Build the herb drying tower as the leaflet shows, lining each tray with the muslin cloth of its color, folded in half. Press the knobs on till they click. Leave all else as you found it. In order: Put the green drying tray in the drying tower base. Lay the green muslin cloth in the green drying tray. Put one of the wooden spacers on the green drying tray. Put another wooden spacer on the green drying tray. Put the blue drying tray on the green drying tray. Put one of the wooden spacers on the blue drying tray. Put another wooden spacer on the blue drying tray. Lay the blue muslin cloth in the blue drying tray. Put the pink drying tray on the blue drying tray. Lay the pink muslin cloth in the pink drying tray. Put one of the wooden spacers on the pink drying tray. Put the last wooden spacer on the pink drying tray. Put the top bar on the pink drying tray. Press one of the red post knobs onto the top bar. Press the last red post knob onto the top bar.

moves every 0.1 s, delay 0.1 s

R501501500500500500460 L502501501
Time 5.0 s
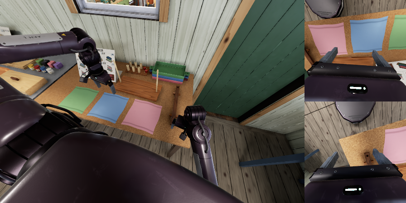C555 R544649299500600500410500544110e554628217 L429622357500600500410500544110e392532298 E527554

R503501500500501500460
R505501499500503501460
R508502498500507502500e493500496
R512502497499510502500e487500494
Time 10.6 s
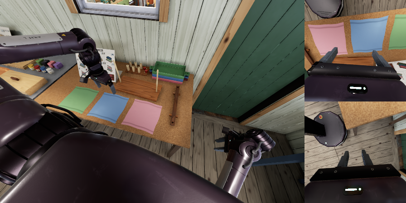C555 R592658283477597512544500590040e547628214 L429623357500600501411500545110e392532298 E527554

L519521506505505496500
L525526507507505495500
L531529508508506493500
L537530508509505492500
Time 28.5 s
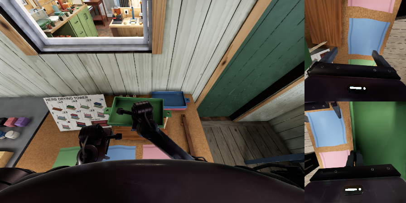C555 R476642304474596509504492600007e551627247 L442657280500600500501500400110e428613193 E500554

R502505500500500500500
R502506500500500500500
R501507499500500500500
R501507499500500500500
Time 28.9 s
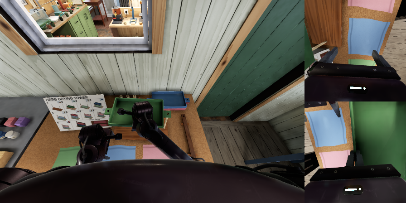C555 R476645305474596507504494600007e550627245 L442657279500600500501500400110e428613193 E500554

R501506499
R501505499500500500500
R501503499
R502501499
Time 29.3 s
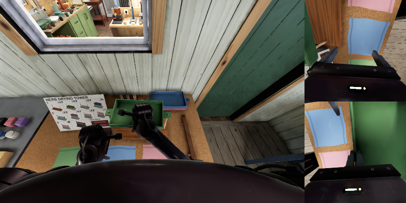C555 R476648305475597506504495600007e549627244 L442657279500600500501500400110e428613193 E500554

R502500500
hold
hold
R501499499
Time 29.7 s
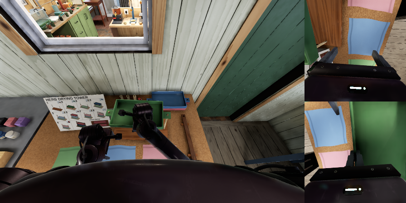C555 R476649305475597506504495600007e549627243 L442657279500600500501500400110e428613193 E500554

hold
R501502499e497502502 L502503499e505504499
R501508499e497508502 L502508499e505509499
R501514499e497514503 L502514499e505515499
R502518499e498518503 L501519499e505520499
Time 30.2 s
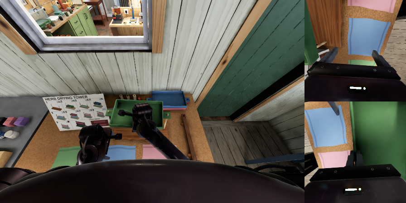C555 R476649305475597506504495600007e549626243 L442657280500600500501500400110e428613193 E500554

R502522499e498520501 L501523499e506521499
R501525499e497520500 L502525499e508521498
R501523499e497520502 L502522499e507521498
R502520499e498520504 L502519500e505521499
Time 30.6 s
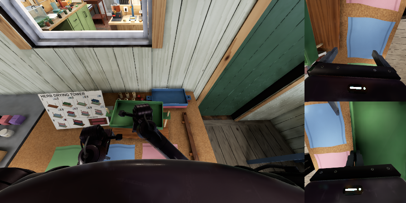C555 R476651305475597506504495600007e549626242 L442659279500600500501500400110e429612193 E500554

R502519499e498519504 L501519500e505521499
R501518499e498519504 L501519499e505520499
R501518499e498519504 L502519499e505520499
R501519499e498519503 L502519499e505520499
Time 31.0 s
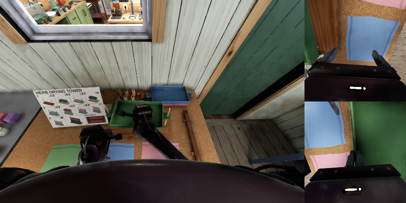C555 R476650305475597506504495600007e549626242 L442659279500600500501500400110e429612193 E500554

R501518499e498519503 L502518499e505520499
R501518499e498519503 L501519499e505521499
R501518499e498519504 L501519499e505521499
R501520499e498519503 L502520500e505521499
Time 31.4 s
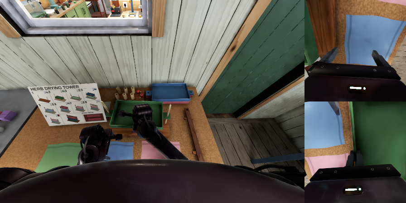C555 R476650305475597506504495600007e549626242 L442659279500600500501500400110e429612193 E500554

R502520499e498519503 L502520499e505521499
R502519499e498520503 L501519499e505521499
R501518500e498520504 L501519499e505521499
R501517500e498519505 L502517500e504521500
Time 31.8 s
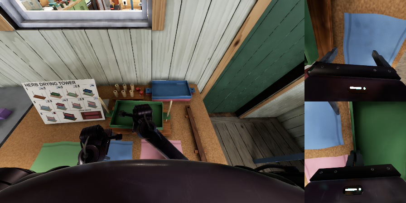C555 R476650305475597506504495600007e549626242 L442659279500600500501500400110e429612193 E500554

R501514499e499519507 L502514500e502520500
R501508499e499513506 L501508499e502514500
Re498505504
hold
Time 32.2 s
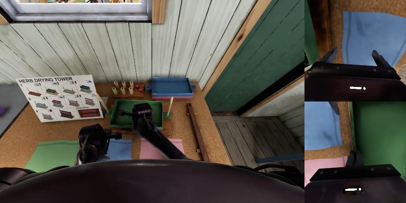C555 R476649305475597506504495600007e549627243 L442657280500600500501500400110e428613193 E500554

hold
hold
R501501499
R501503499
R501505499500500500500
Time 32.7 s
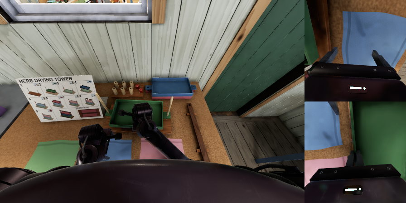C555 R476649305475597506504495600007e549627243 L442657280500600500501500400110e428613193 E500554

R501507499
R501509499500500500500
R501511499500500500500
R501511499
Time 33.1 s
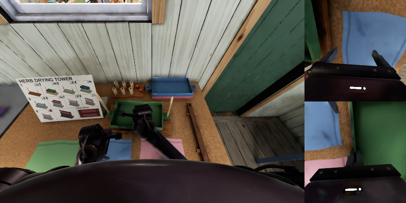C555 R476652305475597505504496600007e548627241 L442657280500600500501500400110e428613193 E500554

R501511499500500500500
R501510500
R501507500500500500500
R501505499
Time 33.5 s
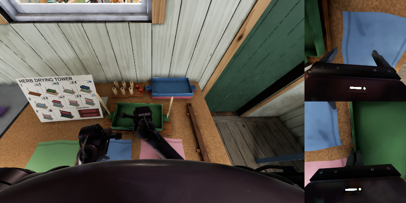C555 R476657305475597504504497600007e546627239 L442657280500600500501500400110e428614193 E500554

R501504499
hold
R502501499500500500500
hold
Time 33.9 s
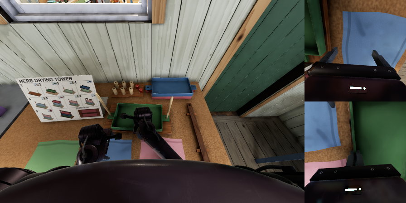C555 R476659305474597503504498600007e546627238 L442657280500600500501500400110e428614193 E500554

hold
R501501500500500500524
hold
R501501500501500500500
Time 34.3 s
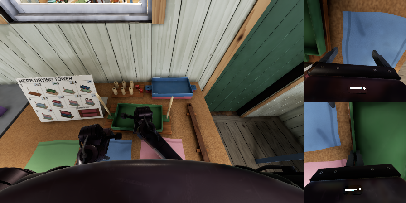C555 R476659305474597502504499600007e545627238 L442657280500600500501500400110e428614193 E500554

hold
hold
hold
hold
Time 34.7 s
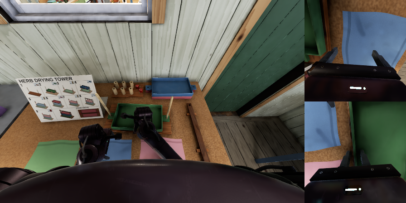C555 R476659305474597502504499600031e545627238 L442657280500600500501500400110e428614193 E500554

R501500499
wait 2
R501496499 L502500499500500500460
R501491499 L502500499500500500460
R501484499 L502500500500500500460
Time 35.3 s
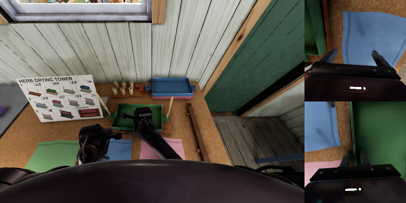C555 R476659305474597503504498600031e546627238 L442657280500600500501500400110e428614193 E500554

R502479498 L501500500500500500460
R506478497500500499500 L501500499500500500460
R512481494 L501500499500500500469
R521490490500499498500
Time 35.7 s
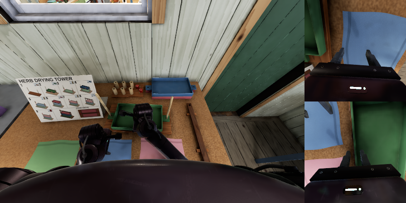C555 R477650304475597503504498600031e548627242 L442657280501600500501500400061e428614193 E500554

R529500486499499496500 L502499499
R534504485499499495500 L505499499
R534505485499499495500 L509499500
R534506486500499495500 L514499500
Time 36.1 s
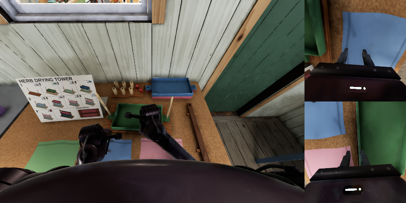C555 R486648300479598502503498600031e558628241 L442657280501600500501500400045e428614194 E500554

R534506486500499495500 L518499500
R534506485499499495500 L523498501
R534506485499499496500 L527497502
R534506486500500496500 L529497502
